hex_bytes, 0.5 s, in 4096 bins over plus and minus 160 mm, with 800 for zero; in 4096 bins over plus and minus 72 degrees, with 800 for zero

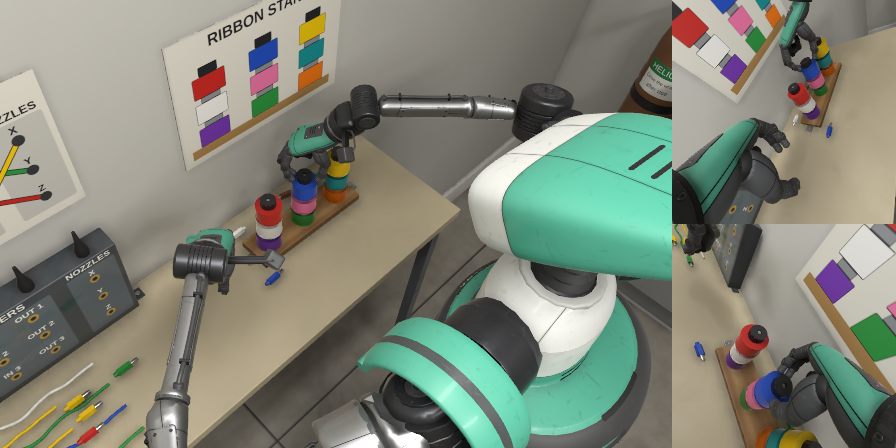R -2 921 817, 1 100 1, -99 1 15, 39, tips 15 20 124, 24 74 125, 6 74 125, -10 40 63, -21 39 57. L -136 893 558, 0 100 1, 9 1 -100, 47, tips 15 -16 124, 24 -77 125, 6 -78 126, -10 -41 66, -21 -39 59. Base. Camera 1081, 5 80 60, 100 -7 0

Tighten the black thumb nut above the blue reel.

7F38017F48027F3214AFE7FF8428008007D08008007CB8008007FE8137FB7FE814800800800800800800841800800800800800800800800800800800800800800800800800800
